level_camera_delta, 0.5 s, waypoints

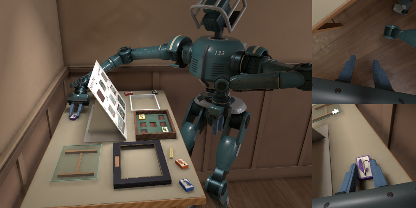R -417 630 1295, -8 55 -83, -100 0 10, 29. L 269 559 1024, 1 100 0, 61 -1 79, 36. Base. Camera 648, 1 40 92, 100 -2 0

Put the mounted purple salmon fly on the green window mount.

R500484500501499500491 L500499500500500501500 B500500500
